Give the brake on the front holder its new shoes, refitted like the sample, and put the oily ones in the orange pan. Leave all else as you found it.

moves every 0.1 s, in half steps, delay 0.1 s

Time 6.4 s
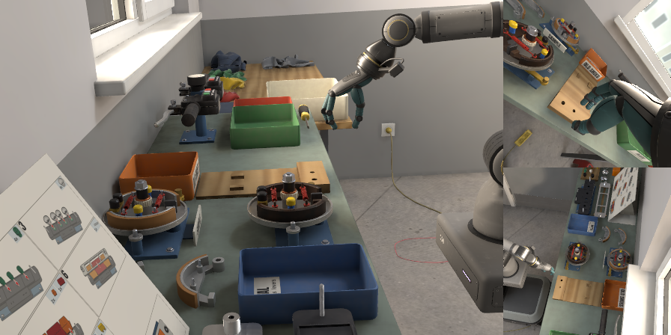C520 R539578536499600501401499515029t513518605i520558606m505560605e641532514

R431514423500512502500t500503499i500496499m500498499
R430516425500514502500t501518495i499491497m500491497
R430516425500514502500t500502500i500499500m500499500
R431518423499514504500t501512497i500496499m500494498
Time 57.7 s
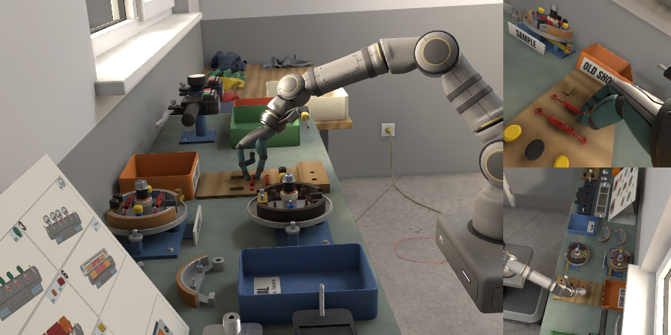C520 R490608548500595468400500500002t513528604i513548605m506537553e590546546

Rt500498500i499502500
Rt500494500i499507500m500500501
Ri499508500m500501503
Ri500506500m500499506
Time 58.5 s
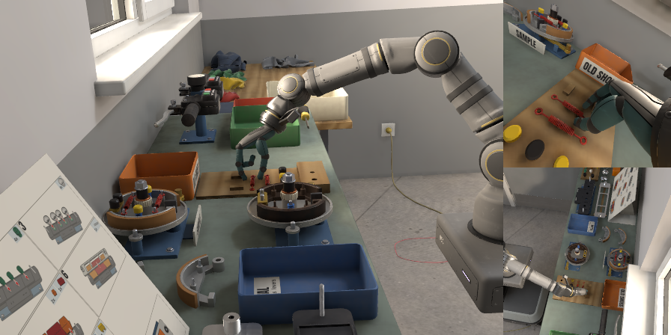C520 R490608548500595468400500500012t513522604i513557605m506537560e590546546

R501458469511500498500m500500502
R504452435518500500500
R507450403529500500500m500500501
R509454385535500499500
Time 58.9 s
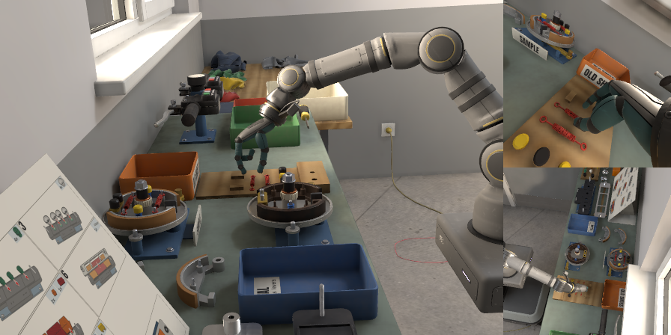C520 R490602544500596473400500500013t513522604i513557606m505537562e591542541

R509458375537500500500
R509464373539500500500
R510468371539500500500
R510470371539500498500
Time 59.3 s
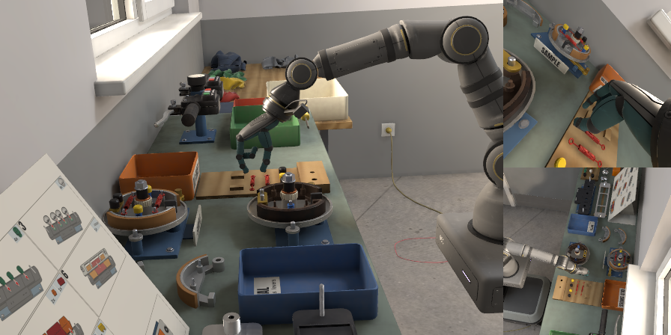C520 R492595523500600494400500500013t513522604i513557606m505537562e596536527

R510474371537500500500
R509480377537500500500
R507488393533500501500
R506496415527500500500
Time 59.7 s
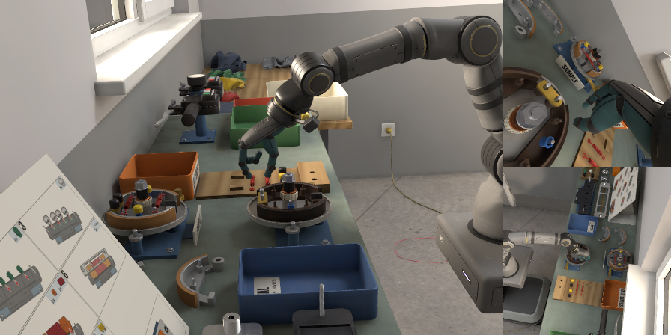C520 R494590502500598518400500499013t513522604i513557606m505537562e596535517

R504504444518500500500
R503510468
R501508486
hold
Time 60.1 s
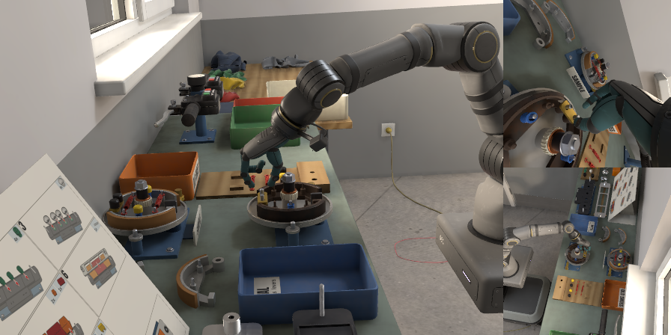C520 R495590490500595530400500500013t513522604i513557606m505537562e592537511

R500502502500500500500
R500500502
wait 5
R499500504
hold
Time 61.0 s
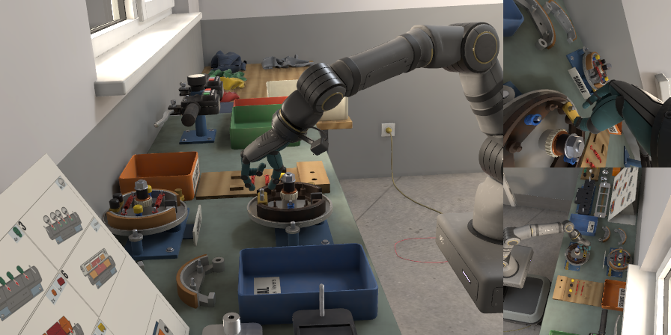C520 R495591489500595531400500500013t513522604i513557606m505537562e592537511

hold
R500498502
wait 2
R500514502
R502528502500502500500
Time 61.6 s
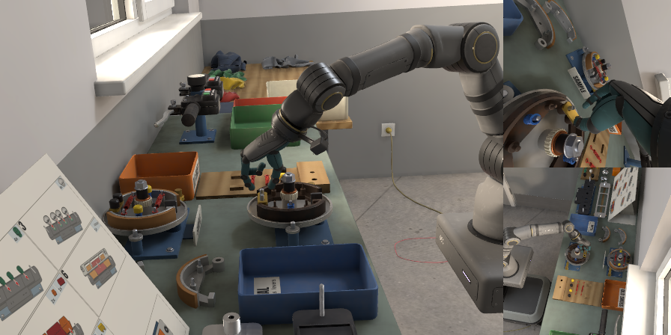C520 R495591489500595531400500500013t513522604i513557606m505537562e592537511

R502534502
R502528502502502500500
R500516500
R500508500
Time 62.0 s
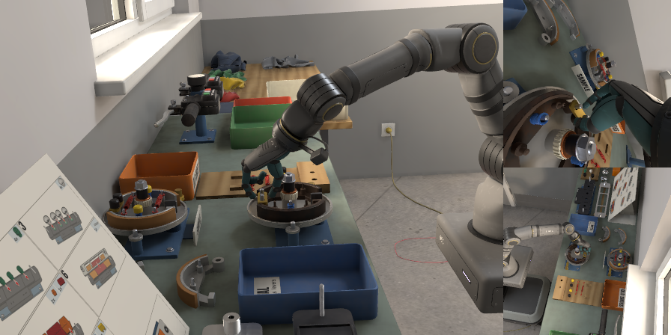C520 R495596490500595531400500501013t513522604i513557606m505537562e592538510

hold
hold
hold
Rt500505500i500495500
hold
